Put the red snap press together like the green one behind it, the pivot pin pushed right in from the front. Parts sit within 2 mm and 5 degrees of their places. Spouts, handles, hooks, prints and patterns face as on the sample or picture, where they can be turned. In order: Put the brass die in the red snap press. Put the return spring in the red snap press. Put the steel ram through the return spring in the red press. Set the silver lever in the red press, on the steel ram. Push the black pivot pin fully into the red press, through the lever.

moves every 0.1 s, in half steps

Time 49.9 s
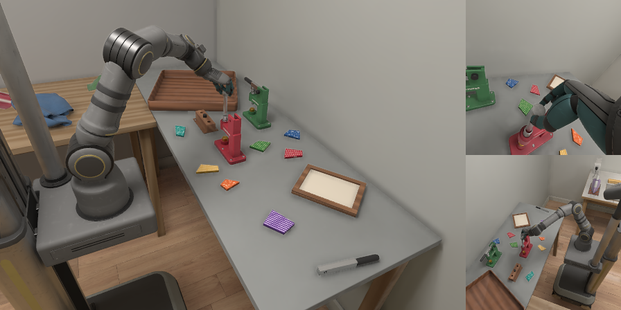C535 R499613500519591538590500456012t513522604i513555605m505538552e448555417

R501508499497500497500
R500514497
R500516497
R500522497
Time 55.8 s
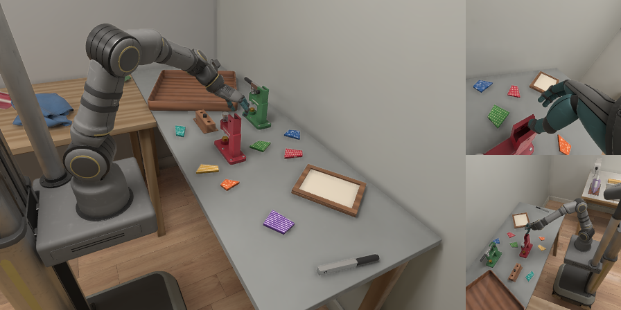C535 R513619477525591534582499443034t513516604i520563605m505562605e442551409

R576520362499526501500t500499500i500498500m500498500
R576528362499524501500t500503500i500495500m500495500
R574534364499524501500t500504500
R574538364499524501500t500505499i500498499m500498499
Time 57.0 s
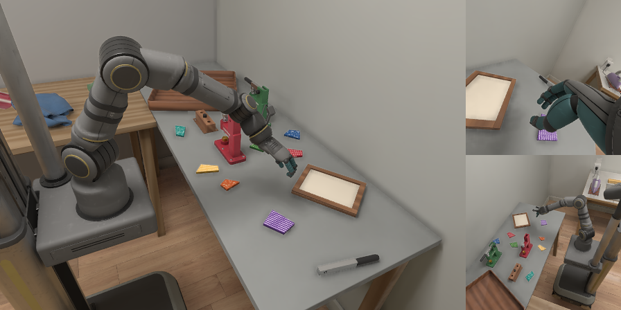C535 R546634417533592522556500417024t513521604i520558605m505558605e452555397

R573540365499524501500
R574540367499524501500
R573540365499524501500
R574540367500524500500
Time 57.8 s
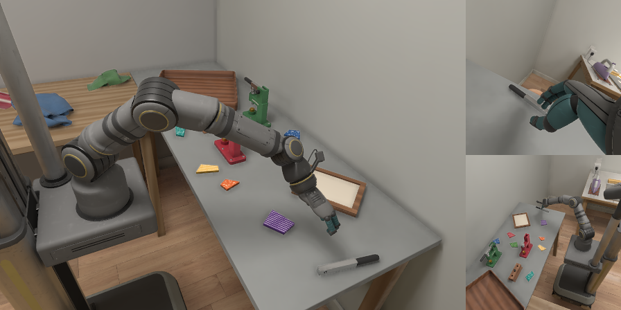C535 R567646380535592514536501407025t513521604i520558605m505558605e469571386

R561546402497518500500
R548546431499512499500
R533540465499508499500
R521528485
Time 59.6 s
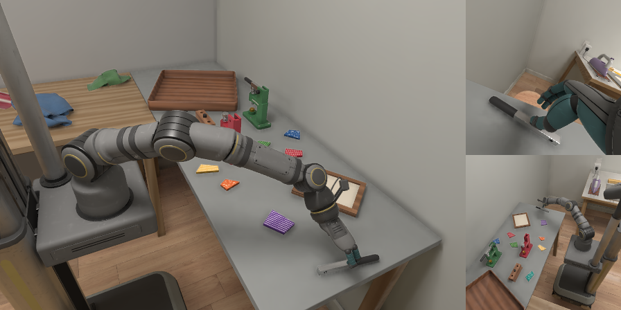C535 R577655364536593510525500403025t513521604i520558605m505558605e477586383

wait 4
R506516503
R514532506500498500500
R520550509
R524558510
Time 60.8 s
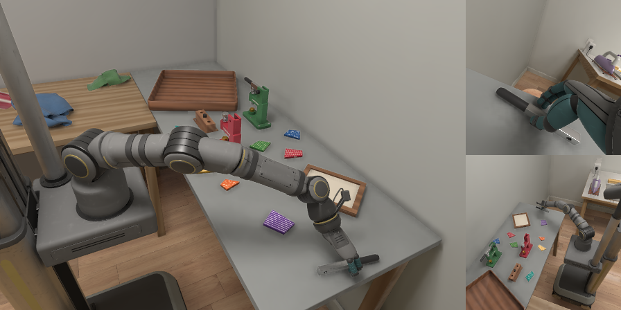C535 R581665365536593510526500404025t513521604i520558605m505558605e481596385

hold
hold
hold
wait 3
Rt500505500i500496500m500495500
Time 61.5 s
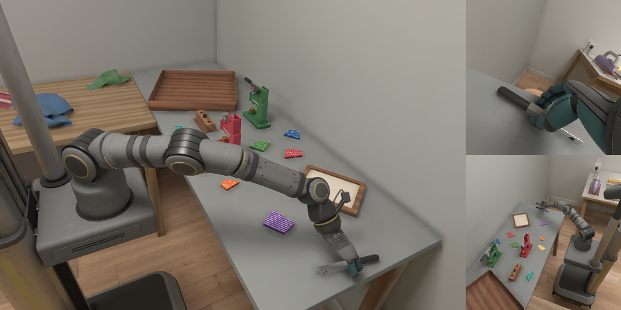C535 R582667365536593510526500404025t513521604i520558605m505558605e481597385

R500500500
Ri500496500m500495500
Rt500504500i500496500m500495500
Ri500496500m500495500
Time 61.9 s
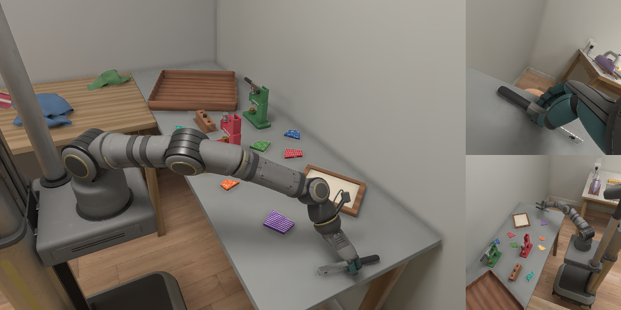C535 R582667365536593510526500404013t513526604i520553605m505551606e481597385

Rt500504500i500496500m500495500
Rt500499500i500496500m500499499
Ri500495500m500500499
Rt500504499i500499500m500497499
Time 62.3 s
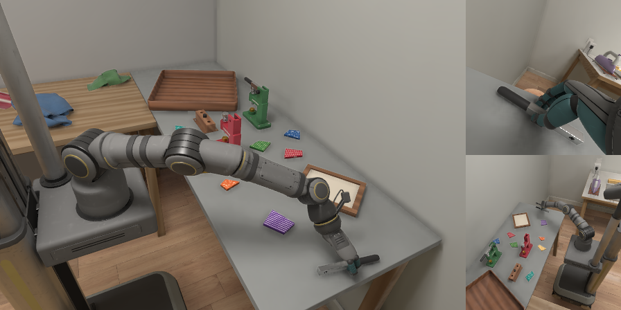C535 R582667365536593510526500404012t513525605i520550606m505550605e481597385

Rt500511497i500498499m500494498
Rt501517495i499496498m500492497
Rt501517495i499494498m499492497
R500498500i499494498
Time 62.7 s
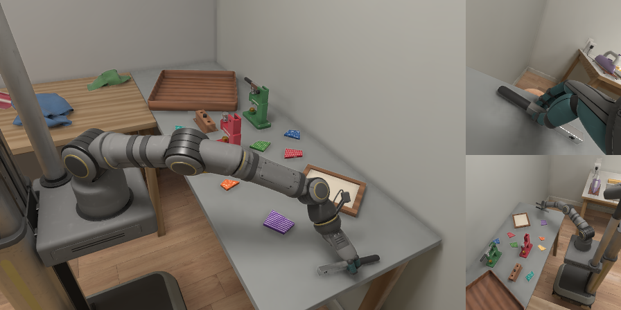C535 R582667365536593510526500404009t513528604i520550605m505549606e481597385

R500484500
R499466501t501515495m500491496
R491442511500496500500
R483424528500490500500
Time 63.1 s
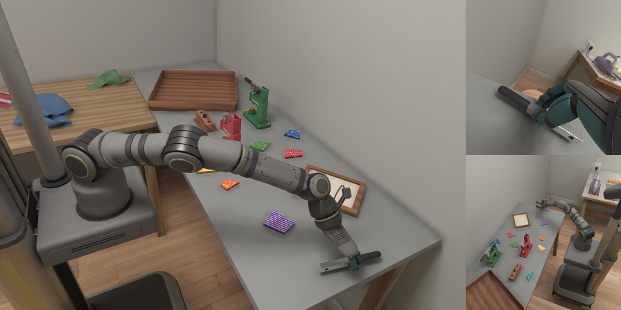C535 R581662366536593510527500404009t513528605i520550605m506549606e481595385

R464424557500478500500
R445432590500466500500
R431442612500456500500
R422448623500452500500
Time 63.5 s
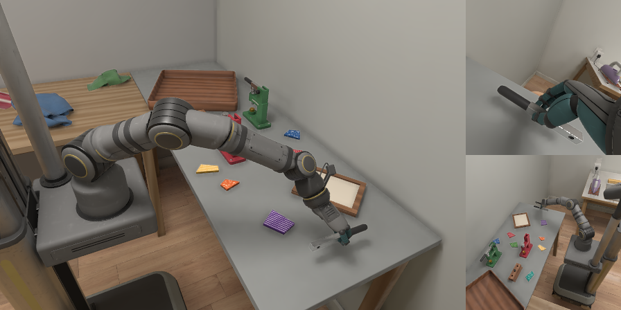C535 R574652378535593516542500409009t513528605i520550605m506549606e474580385

R419450629501450501500
R419452632500450503500
R419452632500450503500
R419452632499450501500
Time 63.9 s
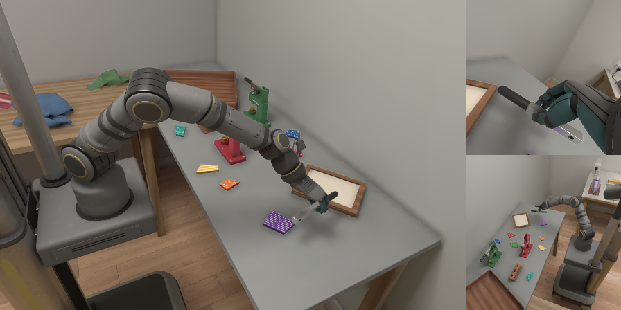C535 R564646395530593523561500421009t513528605i520550605m506549606e464566388

R420452633500450500500
R420452633501450501500
R422452632501448501500
R422452632501448501500
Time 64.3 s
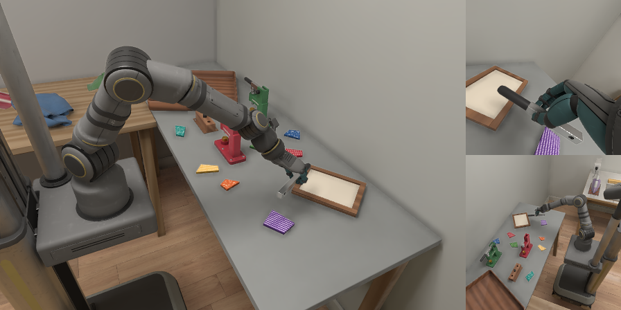C535 R550638417522593530581500441009t513528605i520550605m506549606e455557391

R422452632501448501500
R423452633500450500500
R422452632500450500500
R423452633500450500500
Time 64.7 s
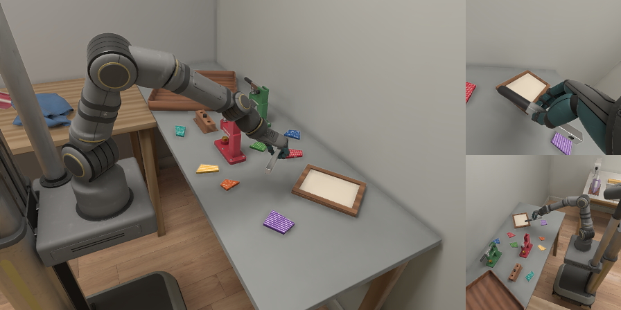C535 R538631437514593535593500464009t513528605i520550605m506549606e446552394

R422452632501450501500
R425450632501450501500
R423452630501450501500
R425450632500448500500
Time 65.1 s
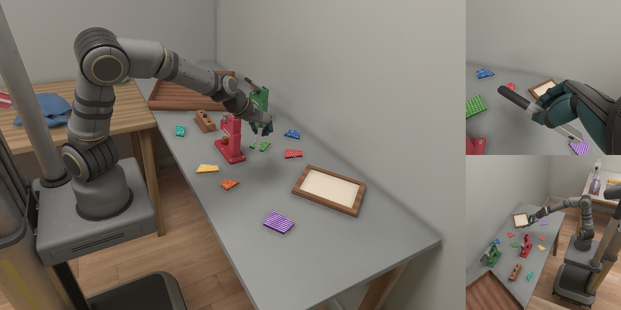C535 R526624457504593537599500489009t513528605i520550605m506549606e441550396

R423452633500448500500t502515495m498491495
R423454633500448500500
R422462635501450501500
R422470635501450501500
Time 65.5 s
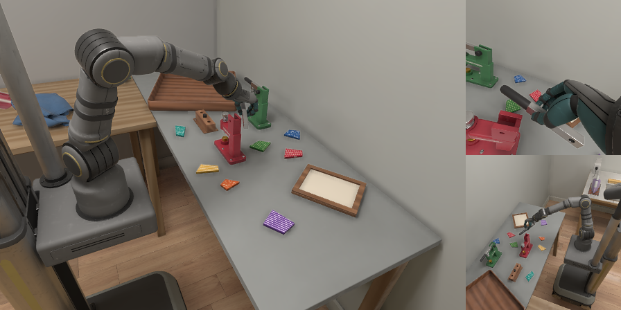C535 R516618474496593537599500512009t514528605i520550605m504548605e443551395

R422482637501450501500
R423494633501452501500
R433510612501458501500
R449524586501468501500
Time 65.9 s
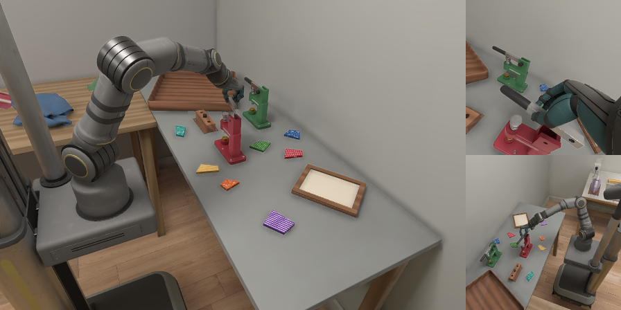C535 R503617496485593534593501538009t514528605i520550605m504548605e452554398

R471532551
R485530525501490499500
hold
R497510503
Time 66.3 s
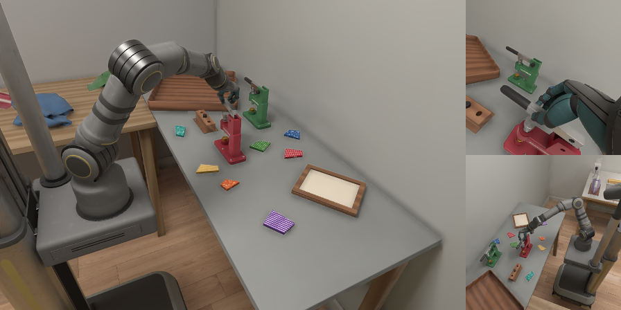C535 R500621500483593534590500544009t514528605i520550605m504548605e456557401

hold
hold
hold
Rt500515495i499493497m500492496
hold
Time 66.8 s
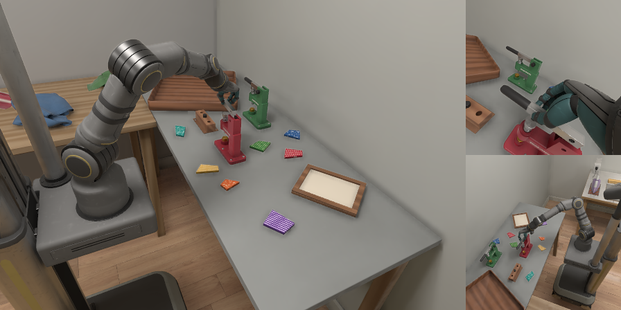C535 R500622501484593534590500544009t514528605i520550605m504548605e455557402

hold
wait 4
R503498497
hold
hold
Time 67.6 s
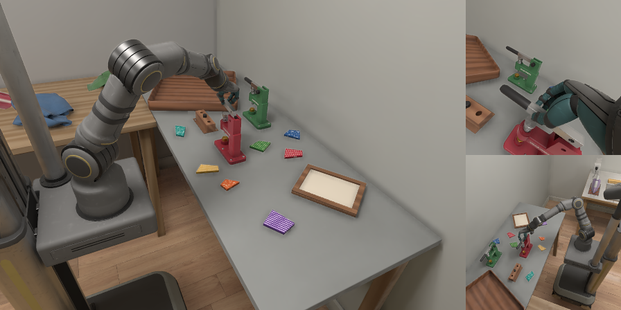C535 R500622500484593534590500544009t514528605i520550605m505548605e456557402

hold
hold
R500500497501496501500
R500500497501492501500
R500500497501488501500
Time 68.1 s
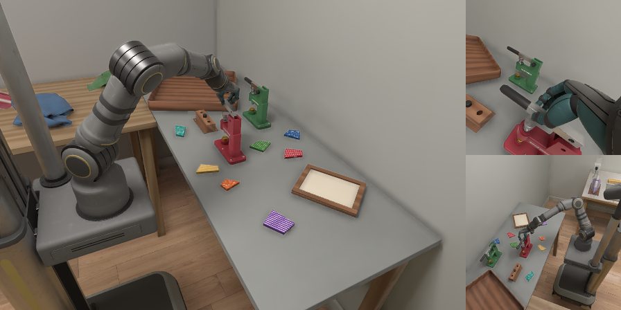C535 R500622500483592534589500546009t514528605i520550605m505548605e456557401

R501500496501488501500
hold
Rt499515495
hold
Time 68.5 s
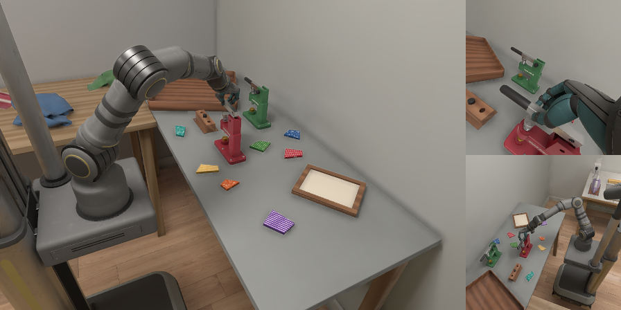C535 R500622500481592533587500549009t513527605i520550605m505549605e458559399

R500498500500498500500
hold
hold
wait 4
R500500500499504501500
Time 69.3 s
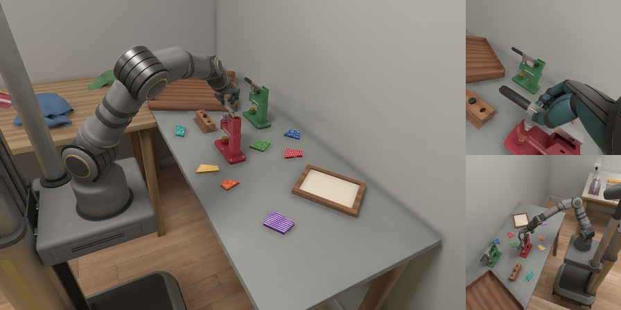C535 R500622500481592533587500550009t513527605i520549605m505549605e459559399

R500504500499506501500e490492513
R499506501499506501500
R500508500499506501500
R500510500
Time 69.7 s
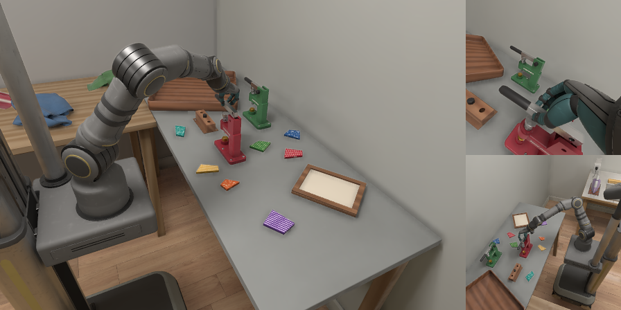C535 R500623500481592533588501548009t513527605i520549605m505549605e457558401

R501510499
hold
hold
hold
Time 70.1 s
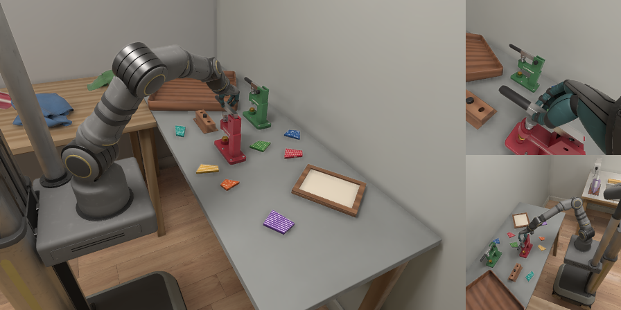C535 R500624500481592533588502547009t513527605i520549605m505549605e457558401

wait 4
R500508500
R500516500
R499526499
R500528497
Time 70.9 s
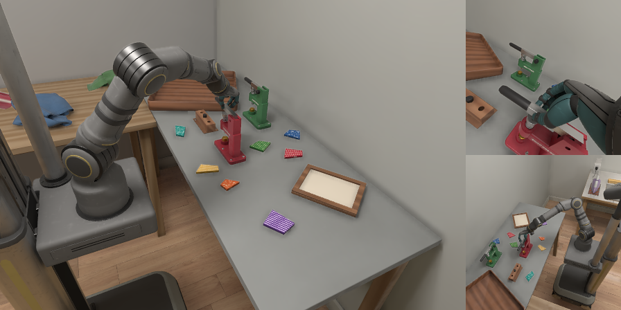C535 R500626500481593533588502547009t513527605i520549605m505549605e458558402

R503522494
R506516492
hold
hold
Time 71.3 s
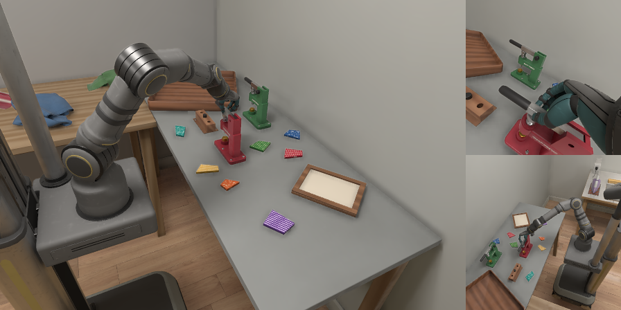C535 R500629500481592533588502547009t512527605i520549605m505549605e458559402

hold
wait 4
R500500497t500508498i499497499m500496498
Rt499500500i500499500m500499500
R500502497t500499500i500501500m500501500
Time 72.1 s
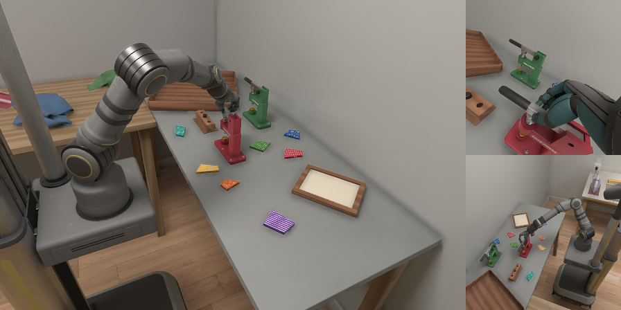C535 R501629499481592533588502547010t512527605i520550605m505549605e458558402

R501502499t500499500i500502500m500502500
Rt500499500i500503500m500502500
R501498499t500498500i500503500m500503500
R501484499t500492499i500508500m500509500
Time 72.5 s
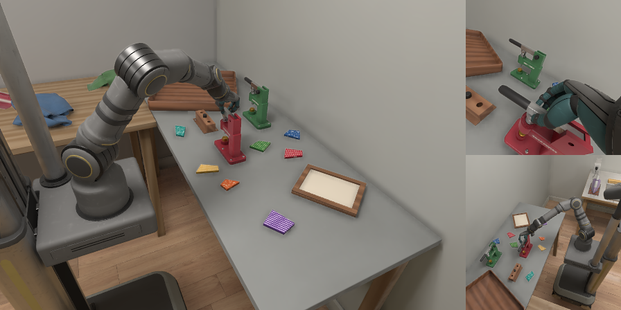C535 R501630499481592533588502547015t513525605i520553605m505552605e458559402

R500468503t500492499i500508500m500510500
R494452514499500499500i500507500
R485442534494500497500t500497500m501503500
R468442565489500494500
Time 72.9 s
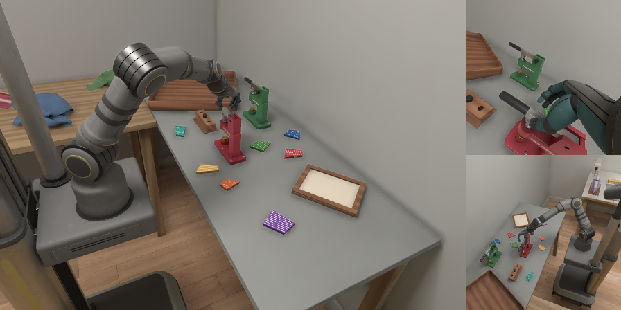C535 R500624501481593532588501547031t512517604i520561605m505561605e458558402

R451452593483502491500
R438470614480502488500
R432494622478502486500
R435528619478502486500
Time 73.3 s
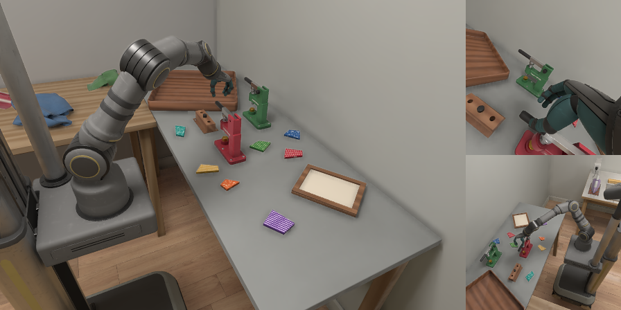C535 R494619513485596525589502546032t512517604i520561605m506561605e457560415

R439560609478502486500
R445586598478502486500
R449602591478502486500
R452610586478502486500
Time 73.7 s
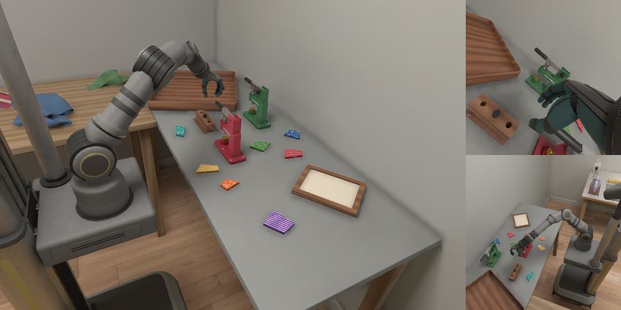C535 R484629530493599512589501545032t512517604i520561605m506561605e457569433

R455614580479502487500
R462610565483502488500
R471602548487502493500
R483588528493500496500
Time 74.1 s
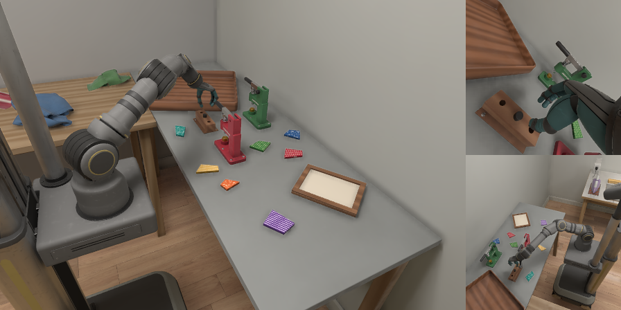C535 R479644540498600502590501544032t512517604i520561605m506561605e453583449

R491572514497500497500
R497554506
R500538500
R501522499
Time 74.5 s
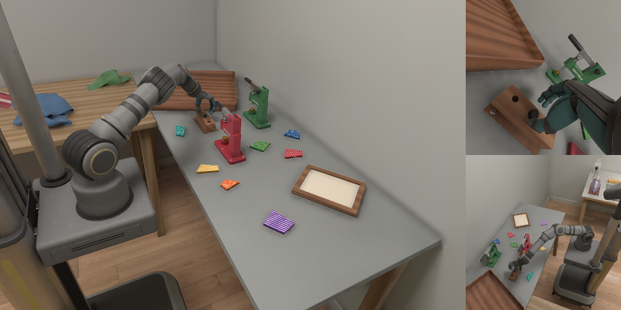C535 R477656543500600500590500544032t512517604i520561605m506561605e452588453

hold
hold
hold
hold
hold
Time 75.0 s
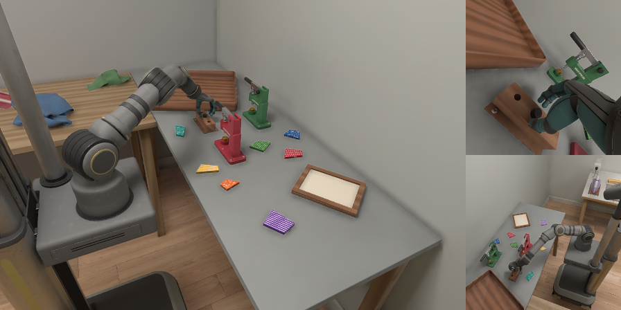C535 R477657543500600500590500544032t512517604i520561605m506561605e452589453

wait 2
R497500497t500505500i500496500m500495500
R494502497
Rt500505500i500496500m500495500
Rt500504500i500496500m500495500
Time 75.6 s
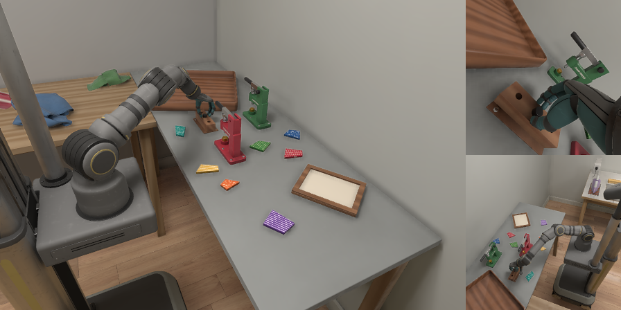C535 R477658543500600500590500544022t513522604i520557605m506556605e452589453

Rt500504500i500496500m500495500
R501498499t500504500i500496500m500495500
Rt500504500i500496500m500494500
Rt500504500i500496500m500494500
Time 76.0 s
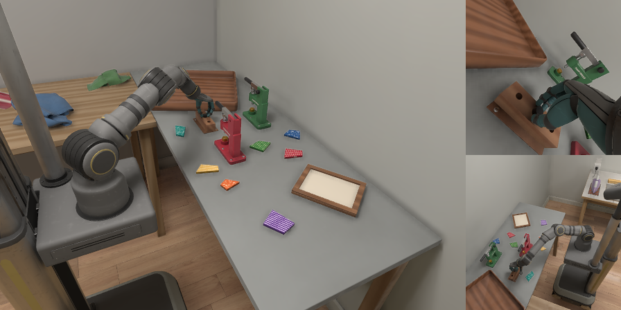C535 R477657543500600500590500544015t513525605i520553605m506551606e452589453

Rt500499500i500496500m500500499
Ri500496500
Ri500495500
Rt500505499i499500500m500497500
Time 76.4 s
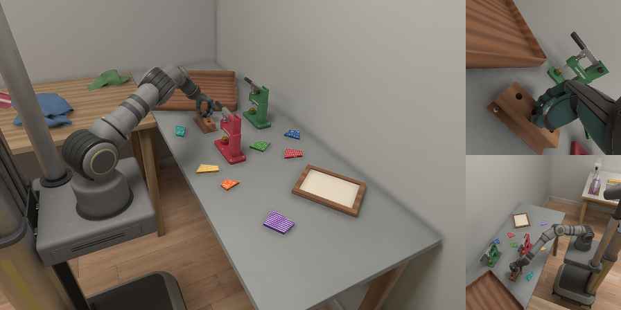C535 R477657543500600500590500544014t513523605i521549606m506551605e452589453

Rt501510498i499498499m499495499
hold
Rt501510497i499496498
Rt501510497m500495498
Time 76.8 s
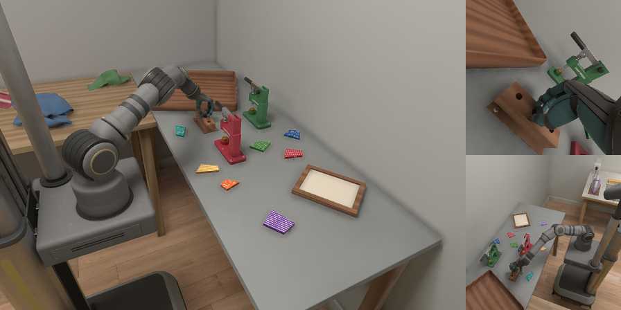C535 R477657543500600500590500544011t513526604i520550605m505550605e452589453

Rt501511497i499495498
Rt501510497m500494497
hold
Rt500510497
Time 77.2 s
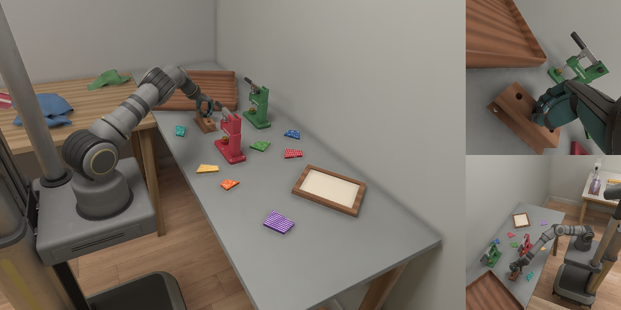C535 R477658543500600500590500544011t513526604i520550605m505549605e452589453

hold
R501496499t500512496i499494498
R501482499t500513496m500493497
R501466499t500514496i499493498
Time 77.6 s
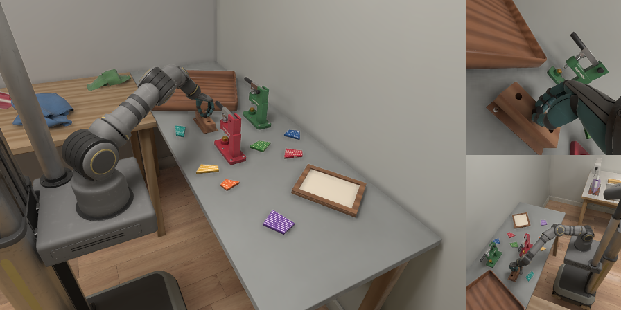C535 R477657543500600500590500544011t513526604i520550605m505549605e452589453

R500444497
R500430497
R497418489504504499500
R496416479511510497500
